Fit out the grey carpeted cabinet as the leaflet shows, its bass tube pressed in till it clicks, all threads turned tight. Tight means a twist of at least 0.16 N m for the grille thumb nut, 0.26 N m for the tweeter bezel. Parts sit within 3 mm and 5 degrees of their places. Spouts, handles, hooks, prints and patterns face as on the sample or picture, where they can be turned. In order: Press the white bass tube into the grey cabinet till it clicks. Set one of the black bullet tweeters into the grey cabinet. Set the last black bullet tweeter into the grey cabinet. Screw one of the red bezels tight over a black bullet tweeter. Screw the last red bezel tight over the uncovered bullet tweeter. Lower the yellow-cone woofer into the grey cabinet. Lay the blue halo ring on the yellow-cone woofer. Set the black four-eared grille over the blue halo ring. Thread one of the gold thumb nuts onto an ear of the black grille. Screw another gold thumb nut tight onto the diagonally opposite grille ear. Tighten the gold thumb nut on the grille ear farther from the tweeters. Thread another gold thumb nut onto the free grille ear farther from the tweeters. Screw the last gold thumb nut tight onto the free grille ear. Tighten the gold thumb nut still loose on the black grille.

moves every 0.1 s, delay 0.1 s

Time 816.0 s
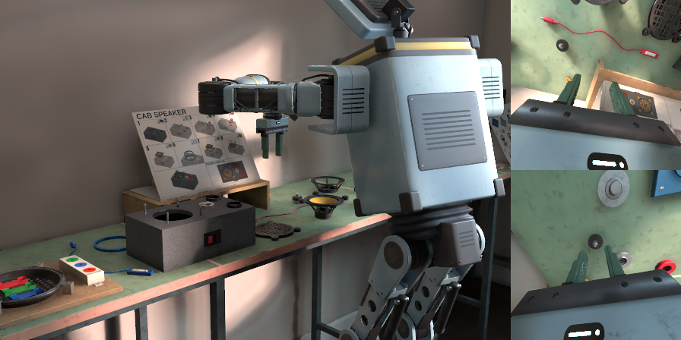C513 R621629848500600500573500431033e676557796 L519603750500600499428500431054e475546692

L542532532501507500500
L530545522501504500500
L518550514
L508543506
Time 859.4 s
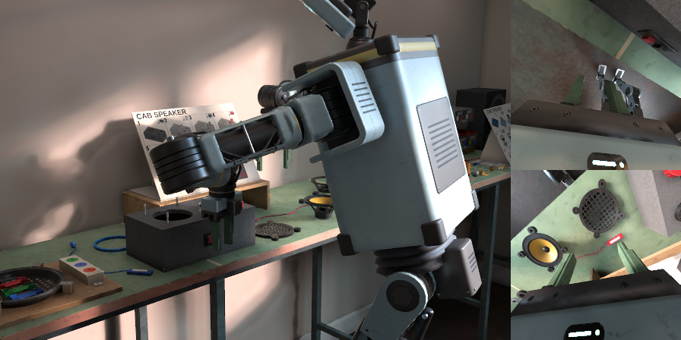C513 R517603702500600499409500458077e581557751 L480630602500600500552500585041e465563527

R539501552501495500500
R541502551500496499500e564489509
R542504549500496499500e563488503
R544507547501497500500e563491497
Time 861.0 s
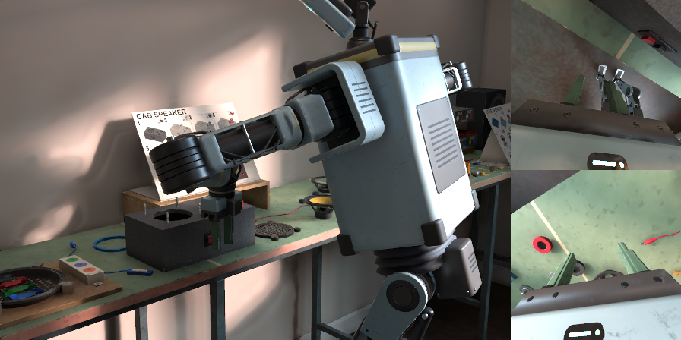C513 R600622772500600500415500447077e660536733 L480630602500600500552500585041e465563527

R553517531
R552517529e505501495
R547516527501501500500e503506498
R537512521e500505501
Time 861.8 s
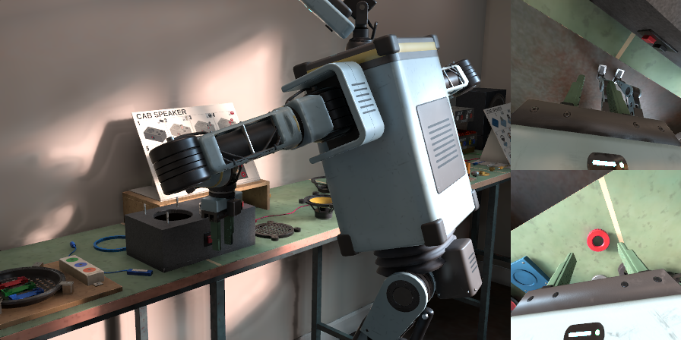C513 R632633790500600500415500448077e662537732 L480630602500600500552500585041e465563527

hold
hold
R497509499499501500500
R495520497499502500500
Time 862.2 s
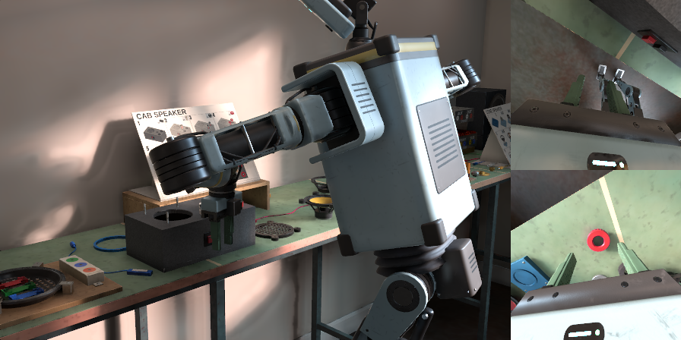C513 R631633790500600500415500448077e662537732 L480630602500600500552500585041e465563527

R496530498500502500500
R499532499500502500500
R500526499
R500516500
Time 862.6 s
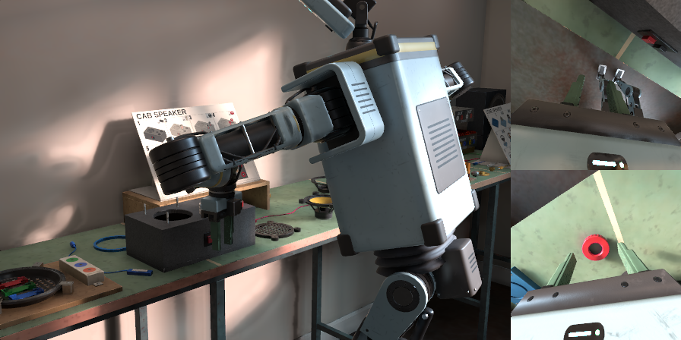C513 R630645789500600499413500450077e657541737 L480630602500600500552500585041e465563527

R500507500
hold
hold
R500500501500500500460
R501500502500500500460
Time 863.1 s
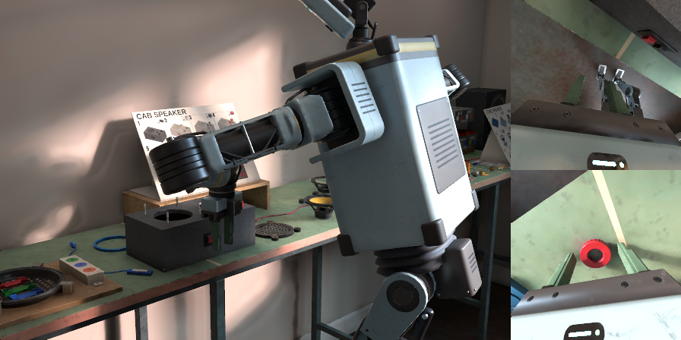C513 R630648789500600500413500450077e656542738 L480630602500600500552500585041e465563527

R500500501500500500460
R500500500500500500460
R500500500500500500460
R500498500500500500490
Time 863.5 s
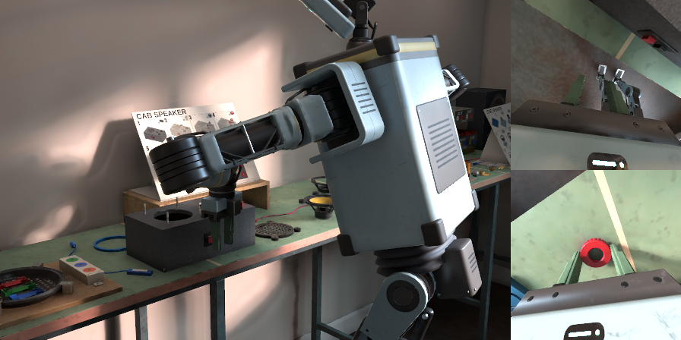C513 R630648790500600500413500450052e656542738 L480630602500600500552500585041e465563527

R500488500500499500490
R497476499500496500490
R484467493500483500500
R469465486500468500500e511494490
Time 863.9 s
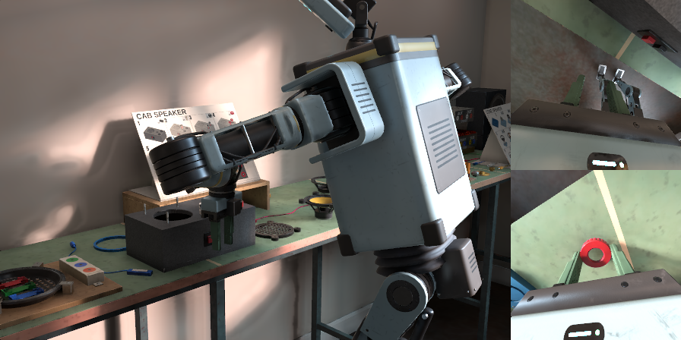C513 R629641789500600500416500446052e659538735 L480630602500600500552500585041e465563527

R455472481500459500500
R447481478500455500500
R443488476499453500500
R441489476499453500500
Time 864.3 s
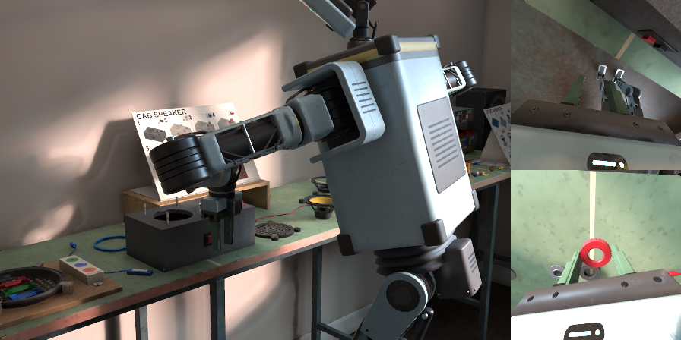C513 R609630781500600500463500407052e658538735 L480630601500600500552500585041e465563527

R441490475500453500500
R441490475500453500500
R440490475499454500500
R440490475499454500500
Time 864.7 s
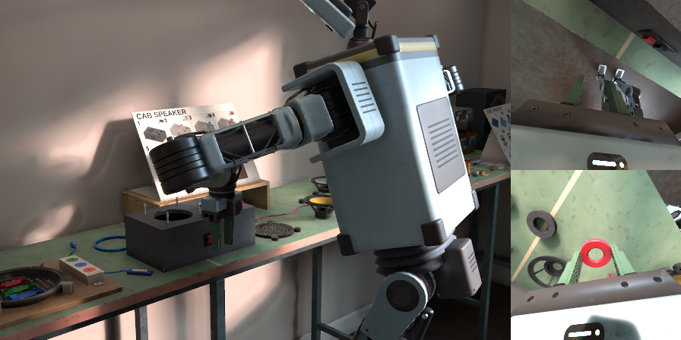C513 R584626770501600500532500405052e648544743 L480630601500600500552500585041e465563527

R439489473500454501500
R440489472500454501500
R441489470500455500500e453515518
R442489468499455500500
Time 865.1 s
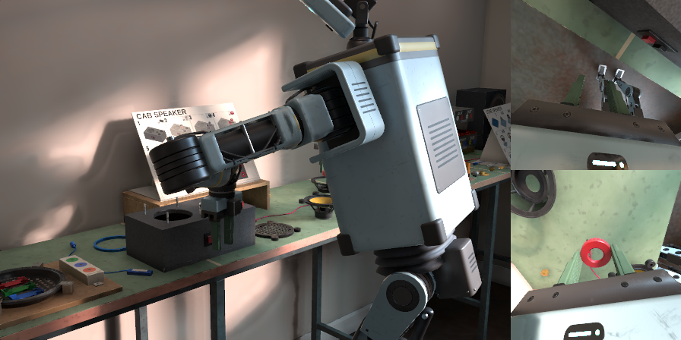C513 R558621758500600500585500447052e631551751 L480630602500600500552500585041e465563527

R443488465500456500500
R445489462500457501500
R447490460500457501500
R449489458499458500500e441504501
